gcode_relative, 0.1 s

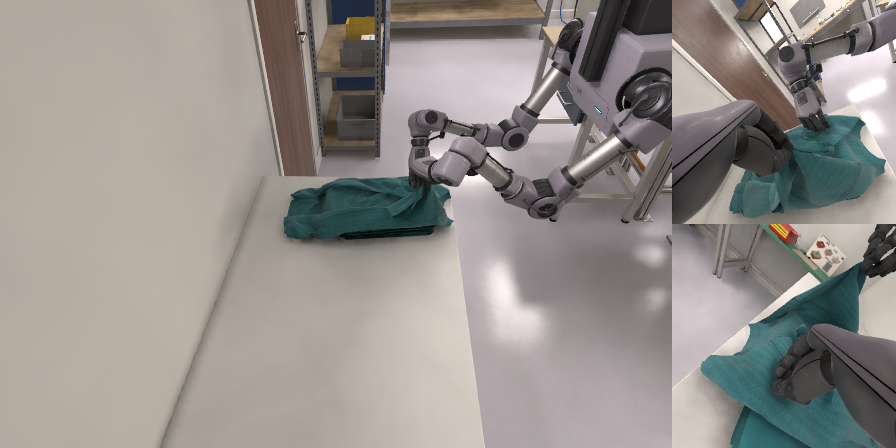R 509 -126 878, 1 0 -100, 8 100 0, 3, tips 15 38 124, 21 56 126, 5 56 125, -12 57 122, -30 58 110. L 544 83 1038, 6 -27 -96, -24 93 -28, 0, tips 14 -48 121, 21 -57 126, 5 -57 125, -11 -50 122, -29 -52 110. Base. Camera 793 1152 1868, 3 -74 -67, -100 2 -6

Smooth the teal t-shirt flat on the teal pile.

T1 G91 G1 X0.2 Y-3.8 Z-0.3 A0.0 B0.0 C0.0 S3.9
T1 M100 (index) 0.0 0.3 -0.9
